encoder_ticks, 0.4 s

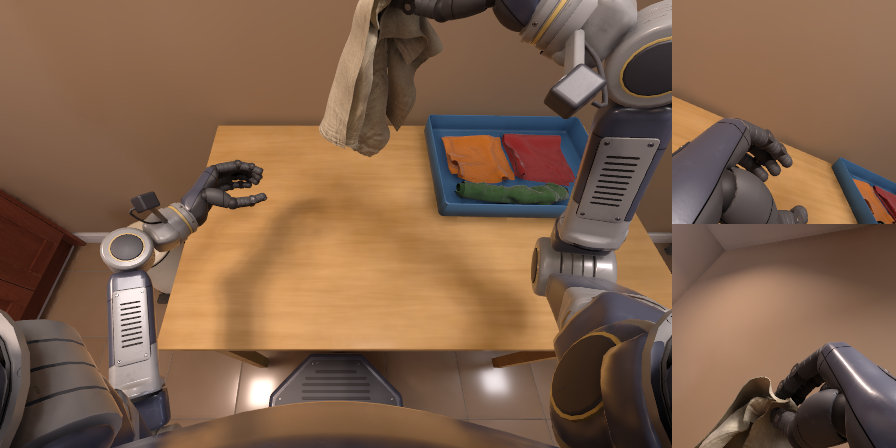R joints 35 53 -26 117 80 -59 -9, 464 -61 1375, 49 72 -49, 28 41 87, 0, tips 15 42 123, 20 57 125, 4 55 125, -13 51 122, -27 53 109. L joints -45 -14 63 111 79 -56 11, 454 152 1059, 26 -92 -30, -97 -24 -8, 40, tips 15 -19 124, 21 -75 126, 4 -74 125, -13 -74 122, -28 -77 109. Torso joints 676. Base. Head 0 60. Camera 100 0 1521, 50 0 -87, 0 -100 0
2449,2650,1748,3380,2954,1373,1951,0,15,42,123,20,57,125,4,55,125,-13,51,122,-27,53,109,1534,1889,2762,3310,2943,1411,2175,40,15,-19,124,21,-75,126,4,-74,125,-13,-74,122,-28,-77,109,676,0,0,2048,2048,2729

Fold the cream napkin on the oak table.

2465,2562,1723,3400,2952,1365,1881,0,19,64,112,20,42,119,4,50,122,-13,51,122,-27,53,109,1562,1867,2697,3371,2919,1488,2285,40,15,-19,124,21,-75,126,4,-74,125,-13,-74,122,-28,-77,109,676,0,0,2048,2048,2729
